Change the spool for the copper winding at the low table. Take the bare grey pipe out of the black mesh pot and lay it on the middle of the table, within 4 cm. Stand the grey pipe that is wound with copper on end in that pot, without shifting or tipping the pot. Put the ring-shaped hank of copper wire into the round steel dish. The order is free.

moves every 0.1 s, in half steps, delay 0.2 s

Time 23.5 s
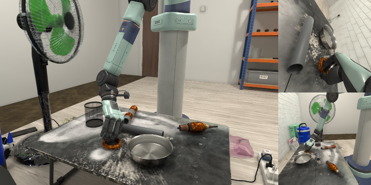C515 R474585403471592475564500424008t515535624i521558626m504559626r487552622l472554610e504451456

R520420488500494500500t501509497m500496498
R537414479500488500500t501510497i499491497
R558416465500482500500t501512496
R572424459500478500500t502513496m500495498
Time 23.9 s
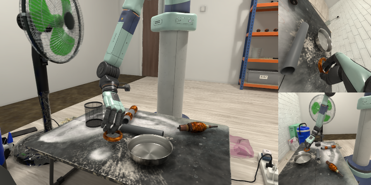C515 R477573401471592474567500425009t515535624i521558626m504559626r487552622l472554610e504437450

R588440452500474500500
R595456447500472500500i500491497
R599480444501470498500
R595502447501472498500
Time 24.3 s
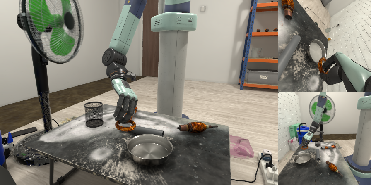C515 R491562393475592469577500436008t515535624i521558626m504559626r487552622l472554610e512425442

R578526456500476500500
R558542468500482500500
R536544481
R517536489
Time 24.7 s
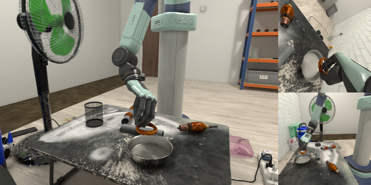C515 R505564385480592467586500448008t515535624i521558626m504559626r487552622l472554610e521429439

R506522497500498500500
hold
hold
hold
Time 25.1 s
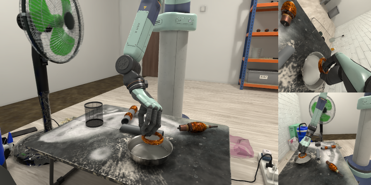C515 R508569383481592466587500450008t515535624i521558626m504559626r487552622l472554610e522435440

hold
R499508502
R500518500
R499538502
R500550500
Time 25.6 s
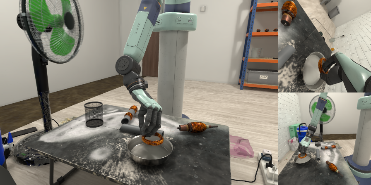C515 R508571383481592466587500450008t515535624i521558626m504559626r487552622l472554610e522436441

R501554503
R502546501t502510497i499493497m500496498
R500532500t501503499i500498499m500499499
R500518500t500499500i500501500m500501500r500501500l500501500
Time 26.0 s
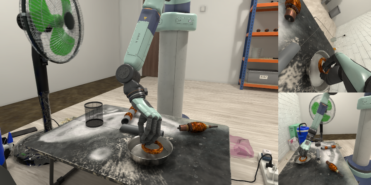C515 R508579384481592466587500450009t515535624i521558626m504559626r487552622l472554610e522446444

R500508500t500497500i500503500m500503500r500504500l500504500
Rt500495500i500505500m500506500r500506500l500506500
Rt500488500i500513499m500511500r500519500l500517500
Rt500491500i500510499m500508500r500515500l498514500
